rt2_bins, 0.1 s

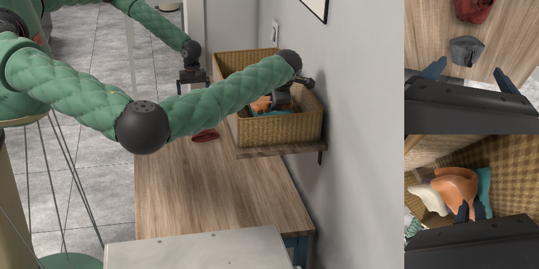R 862 -206 1140, -1 53 -85, 1 -85 -53, 12. L 666 365 896, 0 -8 -100, -100 -1 0, 108. Base. Camera 495 -1550 1871, 9 85 -52, 99 -12 -3

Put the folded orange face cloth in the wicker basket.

0 128 128 128 128 128 128 240 128 128 128 128 128 128 4 128 128 128
